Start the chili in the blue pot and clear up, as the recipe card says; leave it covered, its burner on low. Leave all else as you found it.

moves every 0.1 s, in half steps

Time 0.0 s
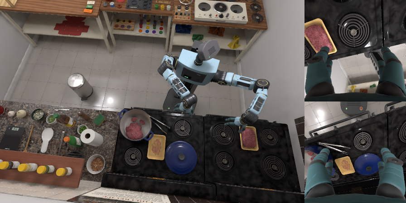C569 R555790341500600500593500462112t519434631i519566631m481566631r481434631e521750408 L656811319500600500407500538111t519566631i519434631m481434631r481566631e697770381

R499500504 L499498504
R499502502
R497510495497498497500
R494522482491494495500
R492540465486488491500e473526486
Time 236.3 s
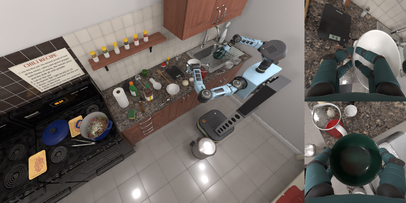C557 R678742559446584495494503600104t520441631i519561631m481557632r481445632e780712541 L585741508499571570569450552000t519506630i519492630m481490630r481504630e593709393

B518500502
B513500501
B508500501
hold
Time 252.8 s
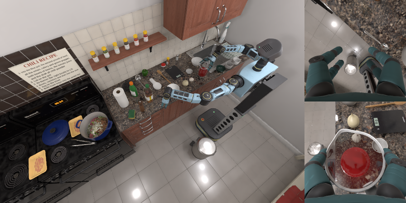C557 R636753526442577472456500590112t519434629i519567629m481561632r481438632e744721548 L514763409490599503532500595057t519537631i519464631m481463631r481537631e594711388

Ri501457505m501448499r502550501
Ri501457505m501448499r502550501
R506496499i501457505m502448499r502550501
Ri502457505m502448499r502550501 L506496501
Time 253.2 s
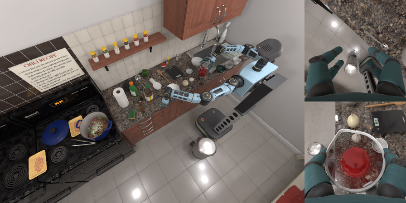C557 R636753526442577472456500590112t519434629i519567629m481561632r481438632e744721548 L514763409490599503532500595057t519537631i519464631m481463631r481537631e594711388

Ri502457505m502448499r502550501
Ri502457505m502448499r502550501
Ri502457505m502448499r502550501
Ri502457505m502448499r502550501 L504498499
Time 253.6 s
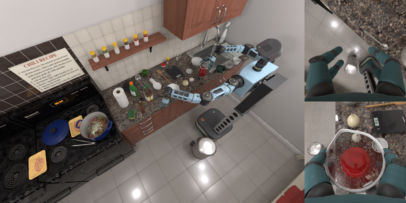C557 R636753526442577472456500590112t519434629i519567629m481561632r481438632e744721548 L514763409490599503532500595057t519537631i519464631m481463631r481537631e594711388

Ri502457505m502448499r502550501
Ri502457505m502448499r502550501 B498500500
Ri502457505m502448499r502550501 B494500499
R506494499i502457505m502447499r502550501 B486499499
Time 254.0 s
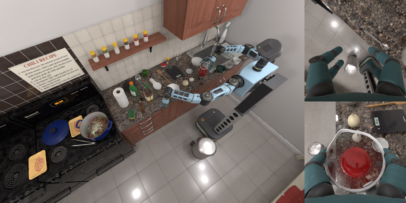C557 R637753525442577472456500590112t519434629i519567629m481561632r481438632e744721547 L515763408490599503532500595057t519537631i519464631m481463631r481537631e595711387

Ri502457505m502447499r502550501 L507496496500500500500 B478499498
Ri502457505m502447499r502550501 B470499498
Ri502457505m502447499r502550501 B464499496
Ri502457505m502447499r502550501 B457498496
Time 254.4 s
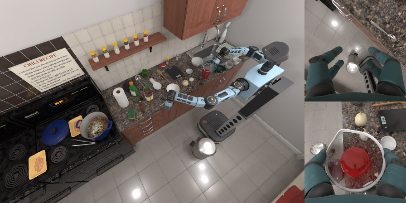C557 R645753514442577472457500590112t519434629i519567629m481561632r481438632e752721538 L522763399490599503533500594057t519537631i519464631m481463631r481537631e601711378

Ri502457505m502447499r502550501 B451497495
Ri502457505m502447499r502550501 B445497495
Ri502457505m502447499r502550501 B440497495
Ri502457505m502447499r502550501 B435498495
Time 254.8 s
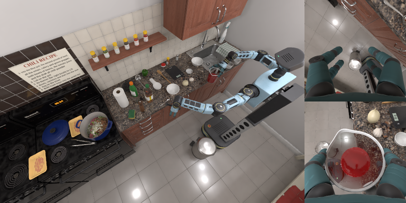C557 R659753497442577473458500591112t519434629i519567629m481561632r481438632e766721519 L535763383490599503534500594057t519537631i519464631m481463631r481537631e612711362

Rt498521505i502457505m502447499r502550501 B432497494
Ri502457505m502447499r502550501 B429497493
Ri502457505m502447499r502550501 B426497493
Ri502457505m502447499r502550501 B424497493
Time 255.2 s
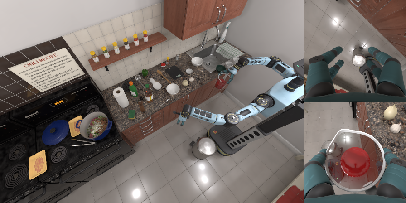C557 R677753473441577474460500592112t519434629i519567629m481561632r481438632e783721494 L550763361491599503536500593057t519537631i519464631m481463631r481537631e627711339

Ri502457505m502447499r502550501 B424497493
Ri502457505m502447499r502550501 L503498497 B424497493
Ri502457505m502447499r502550501 B425497493
Ri502457505m502447499r502550501 B427497494
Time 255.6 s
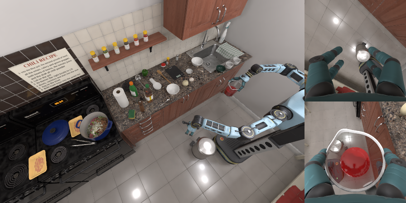C557 R695753447441577475462500592112t519434629i519567629m481561632r481438632e801721466 L566763338491599504538500593057t519537631i519464631m481463631r481537631e642711315

Ri502457505m502447499r502550501 B429497494
Ri502457505m502446499r502550501 B432497494
Ri502457505m502446499r502550501 B436497494
Ri502457505m502446499r502550501 B441497495
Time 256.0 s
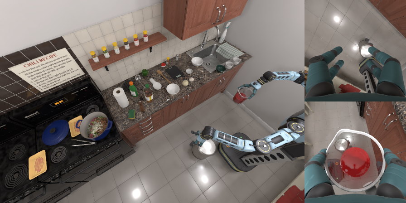C557 R710753425440577476463500593112t519433629i519567629m481560632r481438632e818721441 L580763318491599504539500592057t519537631i519464631m481463631r481537631e656711293

Ri502457505m502446499r502550501 B445498495
Ri502457505m502446499r502550501 B451498495
Ri502457505m502446499r502550501 B457498496
Ri502457505m502446499r502550501 B465498497
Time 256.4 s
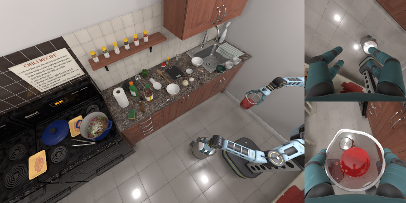C557 R721753408440577477464500593112t519433629i519567629m481560632r481438632e829721422 L589763303491599504540500591057t519537631i519464631m481463631r481537631e666711277

Ri502457505m502446499r502550501 B471499498
Ri502457505m502446499r502550501 B479499498
Ri502457505m502446499r502550501 B486499498
Ri502457505m502446499r502550501
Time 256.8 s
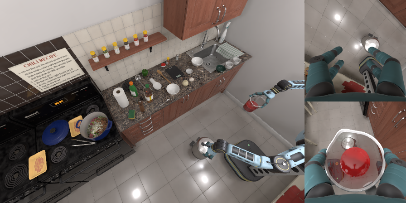C557 R726753402440577478465500594112t519433629i519567629m481560632r481438632e834721414 L593763297491599504541500591057t519537631i519464631m481463631r481537631e670711269

Ri502457505m502446499r502550501 B498502499
Ri502457505m502446499r502550501 B499505499
Ri502457505m502446499r502550501 B497509498
Ri502457505m502446499r502550501 B496513496
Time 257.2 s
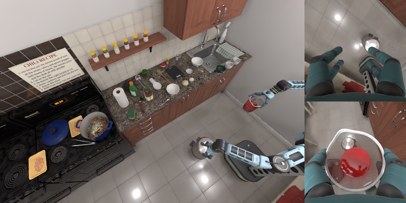C557 R724753401440577478465500594112t519433629i519567629m481560632r481438632e834721412 L591763297491599504541500591057t519537631i519464631m481463631r481537631e669711268

Ri502457505m502446499r502550501 B495518495
Rt499521505i502457505m502446499r502550501 B494522493
Ri502457505m502446499r502550501 B493525492
Ri502457505m502446499r502550501 B492528491
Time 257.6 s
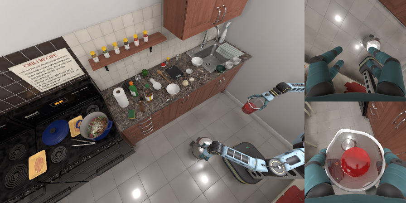C557 R719753396439577479467500595112t519433629i519567629m481560632r481438632e829721406 L583763295491599504543500590057t519537631i519464631m481463631r481537631e662711265

Ri502457505m502446499r502550501 B491532491
Rt498520505i502457505m502446499r502550501 B489536489
Ri502457505m502446499r502550501 B488540488
Ri502457505m502446498r502550501 B488543487
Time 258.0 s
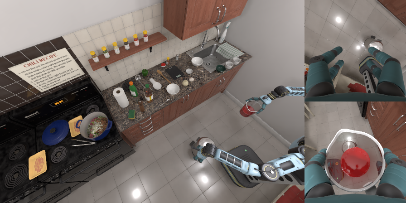C557 R710753387439577481470500596112t519433629i519567629m481560632r481438632e821721394 L572763291491599504546500589057t519537631i519464631m481463631r481537631e649711259

Ri502457505m502446498r502550501 B487546486
Ri502457505m502446498r502550501 B486549485
Ri502457505m502446498r502550501 B486552484
Ri502457505m502446498r502550501 B485554484
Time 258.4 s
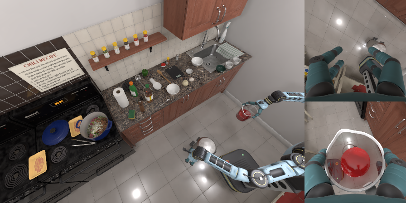C557 R698753377438577484475500597112t519433629i519567629m481560632r481438632e809721380 L555763287491599505550500587057t519537631i519464631m481463631r481537631e632711251

Ri502457505m502446498r502550501 B484556483
Ri502458505m502445498r502551501 B484559482
Ri502458505m502445498r502551501 B484561481
Ri502458505m502445498r502551501 B483562481
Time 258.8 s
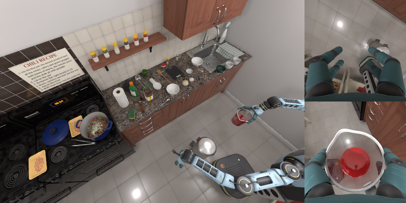C557 R682753366437577487480500598112t519433629i519567629m481560632r481438632e794721363 L535763283491599505554500584057t519537631i519464631m481463631r481537631e610711243

Ri502458505m502445498r502551501 B482564481
Ri502458505m502445498r502551501 B482565480
Ri502458505m502445498r502551501 B482566480
Ri502458505m502445498r502551501 B481567480
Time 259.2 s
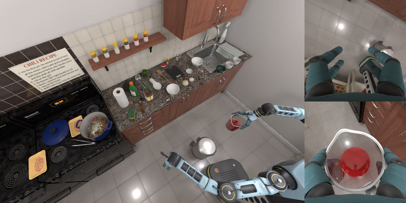C557 R665753354437577490485500599112t519433629i519567629m481560632r481438632e777721345 L513763279492599506559500581057t519537631i519464631m481463631r481537631e586711236

Ri502458505m502445498r502551501 B481568480
Ri502458505m502445498r502551501 B481568479
Ri502458505m502445498r502551501 B482567479
Ri502458505m502445498r502551501 B482567479
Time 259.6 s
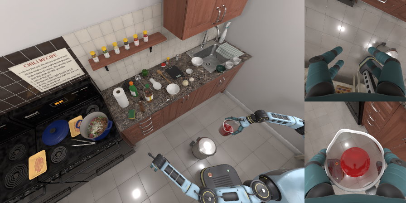C557 R646753342436577494491500600112t519433629i519567629m481560632r481438632e757721327 L490763277492599506564500577057t519537631i519464631m481463631r481537631e561711229

Ri502458505m502445498r502551501 B482567480
Ri502458505m502445498r502551501 B481566480
Ri502458505m502445498r502551501 B482565480
Ri502458505m502445498r502551501 B482564481
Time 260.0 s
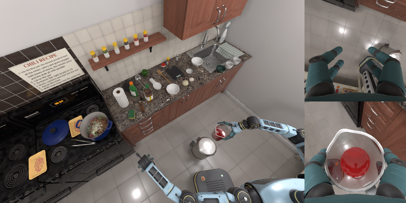C557 R627753332436577498497500600112t519433629i519567629m481560632r481438632e737721310 L468763276493599507568500573057t519537631i519464631m481463631r481537631e535711225

Ri502458505m502445498r502551501 B483563481
Ri502458505m502445498r502551501 B483561482
Ri502458505m502445498r502551501 B484559482
Ri502458505m502445498r502551501 B484556483
